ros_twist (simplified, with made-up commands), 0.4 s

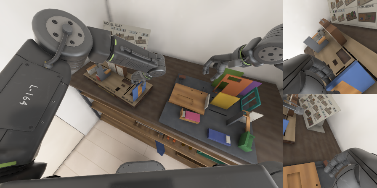R 443 -311 268, 0 0 -100, 98 17 0, 29, tips 13 19 105, 20 60 105, 6 60 105, -8 34 56, -18 33 50. L 534 -17 131, 0 1 -100, -62 -78 0, 18, tips 13 -24 105, 20 -55 105, 5 -54 105, -8 -34 56, -18 -33 50. Base. Camera 128 -7 565, 61 -3 -79, -6 -100 0

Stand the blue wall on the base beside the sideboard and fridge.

right_twist: {linear: {x: 0.000, y: 0.000, z: 0.000}, angular: {x: 0.00, y: 0.00, z: 0.00}}
right_gripper: {position: 0.029}
right_thumb: {thumb_x: 0.000, thumb_y: 0.000, thumb_z: 0.000}
right_index: {index_x: 0.000, index_y: 0.000, index_z: 0.000}
right_middle: {middle_x: 0.000, middle_y: 0.000, middle_z: 0.000}
right_ring: {ring_x: 0.000, ring_y: 0.000, ring_z: 0.000}
right_little: {little_x: 0.000, little_y: 0.000, little_z: 0.000}
left_twist: {linear: {x: -0.001, y: 0.000, z: 0.000}, angular: {x: 0.00, y: 0.00, z: 0.00}}
left_gripper: {position: 0.002}
left_thumb: {thumb_x: 0.000, thumb_y: -0.017, thumb_z: 0.000}
left_index: {index_x: 0.000, index_y: 0.019, index_z: 0.002}
left_middle: {middle_x: 0.000, middle_y: 0.017, middle_z: 0.000}
left_ring: {ring_x: 0.000, ring_y: 0.000, ring_z: 0.000}
left_little: {little_x: 0.000, little_y: 0.000, little_z: 0.000}
cmd_vel: {linear: {x: 0.000, y: 0.000}, angular: {z: 0.000}}
